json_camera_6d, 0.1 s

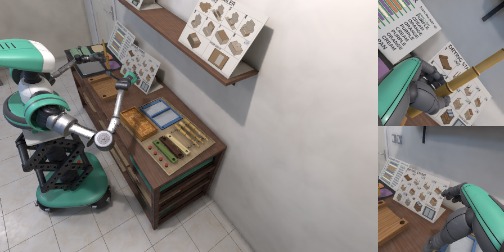R -411 -304 1395, -39 8 92, 50 -82 28, 96, tips 15 -12 123, 21 106 124, 4 106 125, -13 107 122, -28 104 102. L -707 -586 1797, 96 26 -9, -25 69 -68, 19, tips 15 -28 124, 20 -61 125, 4 -62 125, -12 -62 122, -27 -58 109. Base. Camera 1191, 12 -68 -72
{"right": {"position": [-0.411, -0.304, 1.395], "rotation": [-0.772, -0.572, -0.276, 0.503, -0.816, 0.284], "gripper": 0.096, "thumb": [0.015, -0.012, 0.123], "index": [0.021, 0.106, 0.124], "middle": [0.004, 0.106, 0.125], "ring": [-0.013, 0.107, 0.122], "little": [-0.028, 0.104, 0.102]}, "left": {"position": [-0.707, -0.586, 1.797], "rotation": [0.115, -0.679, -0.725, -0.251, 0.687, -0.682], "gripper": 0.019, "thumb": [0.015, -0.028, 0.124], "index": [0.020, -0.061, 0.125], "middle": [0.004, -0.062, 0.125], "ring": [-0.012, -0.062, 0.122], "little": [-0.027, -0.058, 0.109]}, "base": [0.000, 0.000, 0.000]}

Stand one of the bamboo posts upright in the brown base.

{"right": {"position": [-0.411, -0.304, 1.395], "rotation": [-0.772, -0.572, -0.277, 0.503, -0.816, 0.285], "gripper": 0.096, "thumb": [0.015, -0.012, 0.123], "index": [0.021, 0.106, 0.124], "middle": [0.004, 0.106, 0.125], "ring": [-0.013, 0.107, 0.122], "little": [-0.028, 0.104, 0.102]}, "left": {"position": [-0.705, -0.575, 1.809], "rotation": [0.124, -0.679, -0.724, -0.250, 0.685, -0.684], "gripper": 0.004, "thumb": [0.016, -0.045, 0.120], "index": [0.020, -0.049, 0.121], "middle": [0.004, -0.060, 0.123], "ring": [-0.013, -0.060, 0.121], "little": [-0.027, -0.058, 0.109]}, "base": [0.000, 0.000, 0.000]}
